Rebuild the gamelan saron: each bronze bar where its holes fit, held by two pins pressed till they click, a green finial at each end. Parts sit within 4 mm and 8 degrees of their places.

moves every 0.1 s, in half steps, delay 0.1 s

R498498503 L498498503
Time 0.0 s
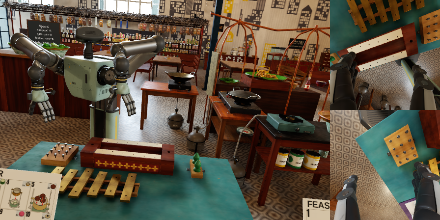C518 R340621547500600501590500456126t500425645i523574647m500574647r477574647e291530600 L448600540500600500410500544126t500576645i523426647m500426647r477426647e488516604

R498500503t500503500i500496500m500496500r500496500
R499504502t500507500i500493500m500493500r500493500
Rt500510500i500490500m500490500r500490500
Rt500511500i500490500m500490500r500490500
Rt500509499i500490499m500490499r500490499
Rt500507499i500489499m500489499r500489499
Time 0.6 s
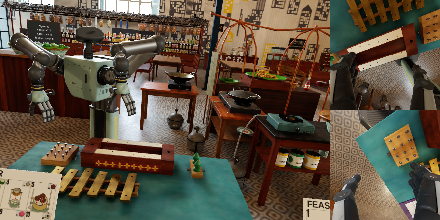C518 R340622546500600501590500456112t500434646i523563647m500563647r477563647e291530600 L448600540500600500410500544126t500576645i523426647m500426647r477426647e488516604

Rt500506500i500489500m500489500r500489500
Rt500506500i500489500m500489500r500489500
R500498504t500507500i500489500m500489500r500489500
R499498506t500508500i500488500m500488500r500488500
Rt500509500i500488500m500488500r500488500
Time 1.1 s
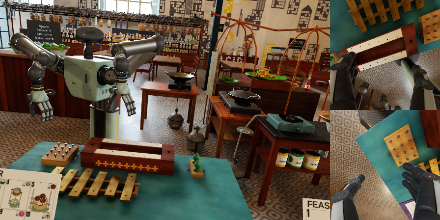C518 R340622547500600501590500456086t500443645i523547647m500547647r477547647e291530600 L448600540500600500410500544126t500576645i523426647m500426647r477426647e488516604

Rt500510500i500489500m500489500r500489500
R498498503t500510500i500495500m500495500r500495500
Rt500510500i500496500m500496500r500496500
Rt500510500
Rt500510500
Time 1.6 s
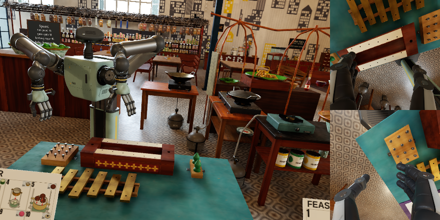C518 R340622547500600501590500456062t500455645i523535647m500535647r477535647e291530600 L448600540500600500410500544126t500576645i523426647m500426647r477426647e488516604

Rt500504500i500496500m500496500r500496500
Rt500501500i500499500m500499500r500499500
Rt500502500
R500492504t500506499i500498500m500498500r500498500e503494499 L501490503e499492497
R500480504t500514497i500494499m500494499r500494499e503482499 L501480503e499482497
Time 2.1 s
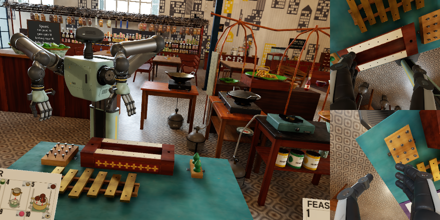C518 R340621547500600501590500456051t500463645i523532647m500532647r477532647e291530600 L448599540500600500410500544126t500576645i523426647m500426647r477426647e488516604

R498468503t500501500i500501500m500501500r500501500e501472498 L500468504e500470496
R498458503t500499500i500502500m500502500r500502500e501462498 L498458503e500460496
R499450502e503456499 L498450503e497454498
R499446502e504454500 L498446503e496452500
R501452503e504456500 L498452503e497456498
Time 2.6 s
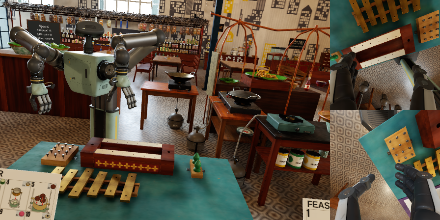C518 R340611547500600501590500456047t500467645i523532646m500532646r477532646e291521601 L448589540500600500410500544126t500576645i523426647m500426647r477426647e488507604

R501456503e503460499 L500456504e498460496
R498458503e503462499 L501458503e498460496
R498462503e501464498 L499460502e499462495
R498460503e502462497 L498460503e500462496
R500458504e504460498 L498458503e499460497
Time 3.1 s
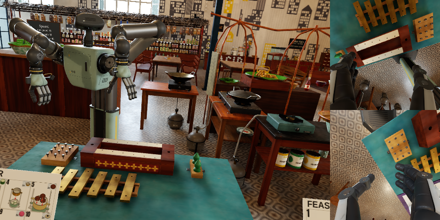C518 R340599547500600501590500456048t500467645i523532646m500532646r477532646e291510601 L448577540500600500410500544126t500576645i523426647m500426647r477426647e487495604

R501460503e504462498 L500460504e499460497
R500462504e502464497 L500460504e500460496
R498458503e501462498 L498456503e500460496
R499458502e503460499 L498458503e499460495
R499460502e504462498 L498460503e499460495
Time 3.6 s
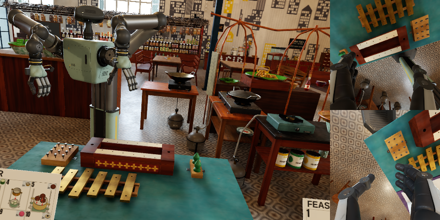C518 R340588547500600501590500456048t500467645i523532646m500532646r477532646e291498601 L448566540500600500410500544126t500576645i523426647m500426647r477426647e487484604

R498458503e504462498 L500458504e498460496
R500460504e501462498 L500458504e499460497
R500464504e502464497 L498464503e501462494
R498472503e501468494 L498474503e503468490
R498486503e502482497 L498484503e502480492
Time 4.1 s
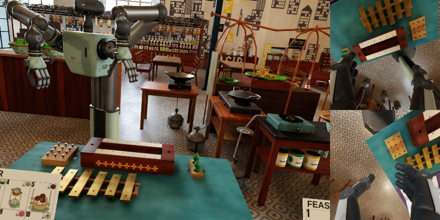C518 R340578547500600501590500456048t500467645i523532646m500532646r477532646e291488601 L448556540500600500410500544126t500576645i523426647m500426647r477426647e487473604

L499494502
hold
hold
hold
hold
B500502502
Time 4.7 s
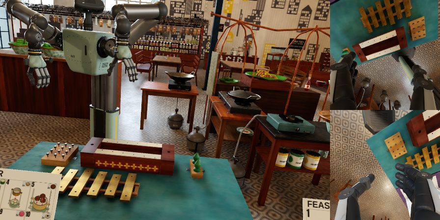C518 R340577547500600501590500456048t500467645i523532646m500532646r477532646e291485600 L448555540500600500410500544126t500576645i523426647m500426647r477426647e488471604

B500507508
B500514516
L506500501 B499521525
B499528533
B499534540
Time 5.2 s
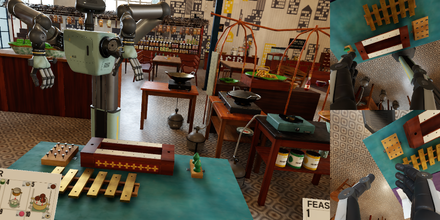C518 R349577543501600501592500461048t500467645i523532646m500532646r477532646e299485594 L458554541501600500408501539126t500576645i523426647m500426647r477426647e496471606

B498541547
B498545553
B497549559
B497554564
B496557566
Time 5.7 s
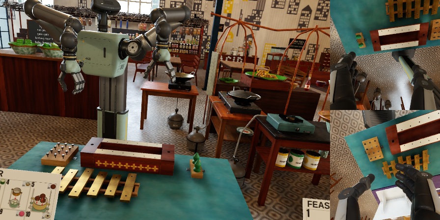C518 R394577531500600501598500478048t500467645i523532646m500532646r477532646e334485572 L501555550500600500402500522126t500576645i523426647m500426647r477426647e525471621

R501496504 B496558568
B496558569
B496559570
B496558568
B497556566
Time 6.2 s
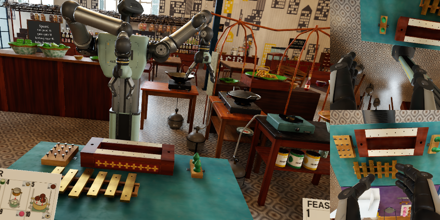C518 R458577530499600501600501504048t500467645i523532646m500532646r477532646e389485554 L557555575500600500400500496126t500576645i523426647m500426647r477426647e561471651

B497552562
B497549559
B498544552
B498540547
B498534539
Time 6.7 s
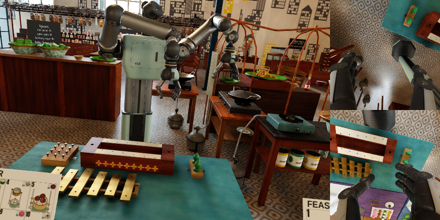C518 R513577542499600501596501528048t500467645i523532646m500532646r477532646e440485549 L599555610500600500404500472126t500576645i523426647m500426647r477426647e585471684

B499526532
B500520525
B500513516
B500506507
hold
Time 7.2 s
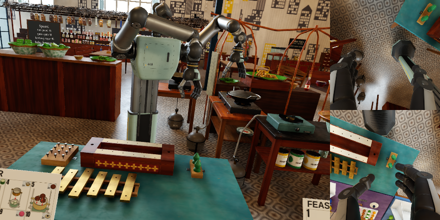C518 R538577553499600500592501538048t500467645i523532646m500532646r477532646e465485552 L615555629500600500408500462126t500576645i523426647m500426647r477426647e594471701

hold
E496500
E479500
E451500
E419500
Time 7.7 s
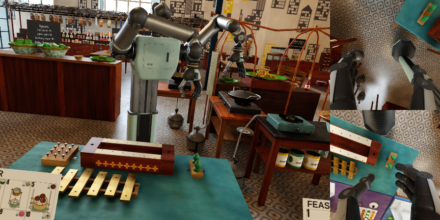C518 R538577553499600501592500538048t500467645i523532646m500532646r477532646e466485552 L615555629500600500408500462126t500576645i523426647m500426647r477426647e594471701

E390500
E367500
E353500
E349500
E355500
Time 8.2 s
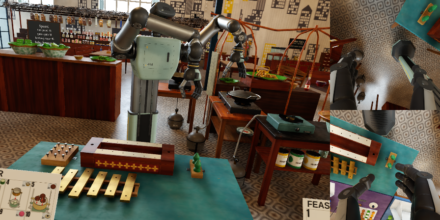C518 R538577553499600501592500538048t500467645i523532646m500532646r477532646e466485552 L615555629500600500408500462126t500576645i523426647m500426647r477426647e594471701

E373500
E398500
E431500
hold
hold
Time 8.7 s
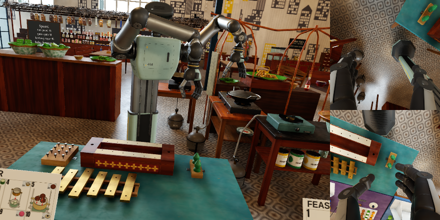C518 R538577553499600501592500538048t500467645i523532646m500532646r477532646e466485552 L615555630500600500408500462126t500576645i523426647m500426647r477426647e594471701

hold
hold
hold
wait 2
R478512487500502500500
R459528471500506500500
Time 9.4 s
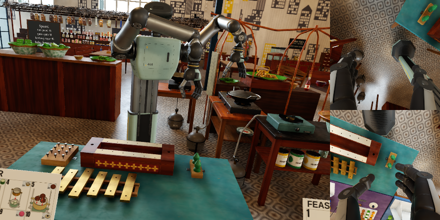C518 R538577553499600501592500538048t500467645i523532646m500532646r477532646e466485552 L615555630500600500408500462126t500576645i523426647m500426647r477426647e594471701

R442544456500508500500
R430554447500510500500
R426558445500510498500
R430558447498510498500e447528472
R430558449498510500500
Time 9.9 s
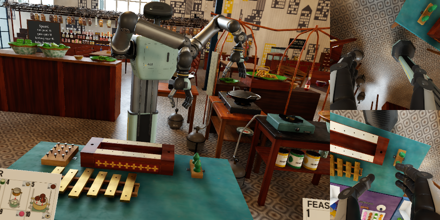C518 R523589541500600501595500531048t500467645i523532646m500532646r477532646e453492543 L615555629500600500408500462126t500576645i523426647m500426647r477426647e594471701

R432556450500510500500
R430558447500510500500
R428560445498510500500
R430560447500510500500e456530486
R430562447500510500500
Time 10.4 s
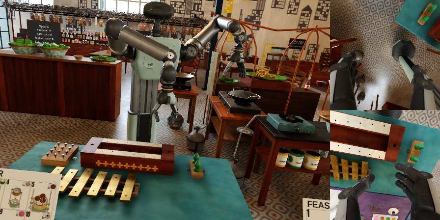C518 R505606526500600500598500522048t500467645i523532646m500532646r477532646e439501537 L615555630500600500408500462126t500576645i523426647m500426647r477426647e594471702

R432558450498510500500
R432560450498510500500
R432562450498508498500e456552490
R430564447500510498500e456556492
R432562450500510500500
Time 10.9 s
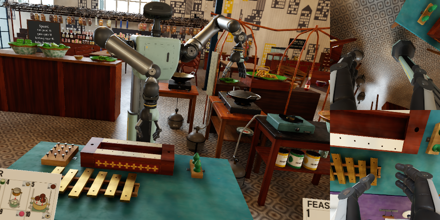C518 R486624511500600500599500513048t500467645i523532646m500532646r477532646e427512534 L615555630500600500408500462126t500576645i523426647m500426647r477426647e594471702

R434564450498510500500e470552497
R434566452498510500500e470560497
R434566452498508500500
R438568454498508500500
R440570454498508500500
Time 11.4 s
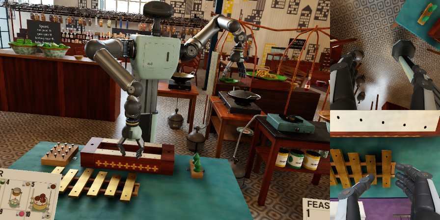C518 R469642497500600501600500504048t500467645i523532646m500532646r477532646e419527533 L615555629500600500408500462126t500576645i523426647m500426647r477426647e594470702

R443572458498508500500e502566502
R451574464498508500500e510566504
R465564477
R482544487498502498500
R494524498
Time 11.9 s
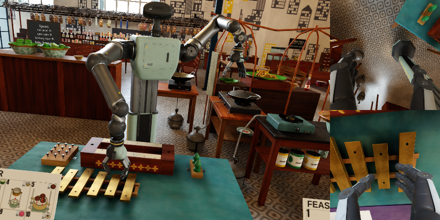C518 R455662486500600500600500497048t500467645i523532646m500532646r477532646e420542534 L615555629500600500408500462126t500576645i523426647m500426647r477426647e594471702

hold
R500498502500500500500
hold
hold
hold
